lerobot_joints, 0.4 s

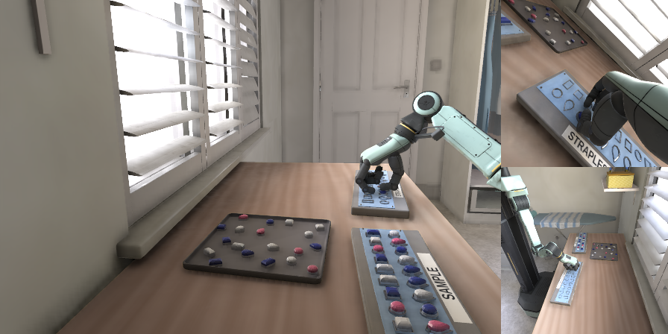R joints 37 8 117 28 -98 -41, 510 -192 28, 1 -1 -100, 97 25 1, 0, tips 22 44 121, 24 74 131, 8 52 89, -14 48 80. Torso joints 534. Base. Camera 534 832 333, 31 -93 -22, -95 -31 -3
{"j1.pos": 37.2, "j2.pos": 8.3, "j3.pos": 116.6, "j4.pos": 28.4, "j5.pos": -98.3, "j6.pos": -40.7, "grip.pos": 0, "thumb_x.pos": 22.0, "thumb_y.pos": 43.9, "thumb_z.pos": 121.2, "index_x.pos": 23.6, "index_y.pos": 74.2, "index_z.pos": 130.9, "middle_x.pos": 8.3, "middle_y.pos": 52.3, "middle_z.pos": 88.8, "ring_x.pos": -13.6, "ring_y.pos": 48.4, "ring_z.pos": 79.5, "t1.pos": 534.0, "forward.pos": 0.0, "left.pos": 0.0, "turn_left.pos": 0.0}

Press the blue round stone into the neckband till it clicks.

{"j1.pos": 37.1, "j2.pos": 7.0, "j3.pos": 114.5, "j4.pos": 27.7, "j5.pos": -95.6, "j6.pos": -41.7, "grip.pos": 8, "thumb_x.pos": 22.8, "thumb_y.pos": 33.6, "thumb_z.pos": 132.4, "index_x.pos": 23.4, "index_y.pos": 74.1, "index_z.pos": 130.8, "middle_x.pos": 8.3, "middle_y.pos": 52.3, "middle_z.pos": 88.9, "ring_x.pos": -13.6, "ring_y.pos": 48.4, "ring_z.pos": 79.7, "t1.pos": 531.9, "forward.pos": -0.1, "left.pos": 0.0, "turn_left.pos": 0.0}
